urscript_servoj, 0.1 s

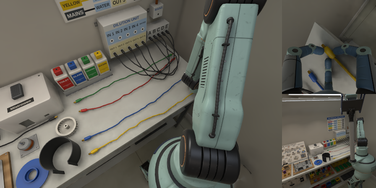R joints 42 39 135 -136 34 2, 237 -380 8, 2 -61 -79, -3 79 -61, 25, tips 0 -21 132, 18 9 132, -19 8 132. Torso joints 307. Base. Head -32 58. Camera 28 175 695, 45 -28 -85, -53 -85 0
servoj([0.7325, 0.6891, 2.3500, -2.3675, 0.5885, 0.0385])
rq_move(209)
set_thumb([0.000, -0.021, 0.132])
set_index([0.018, 0.009, 0.132])
set_middle([-0.019, 0.008, 0.132])
set_torso([0.307])
set_base([0.000, 0.000, 0.0000])
set_head([-0.5568, 1.0114])

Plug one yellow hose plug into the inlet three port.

servoj([0.7292, 0.7006, 2.3433, -2.3619, 0.5987, 0.0366])
rq_move(224)
set_thumb([0.000, -0.017, 0.132])
set_index([0.014, 0.008, 0.133])
set_middle([-0.015, 0.008, 0.133])
set_base([0.000, 0.000, -0.0001])
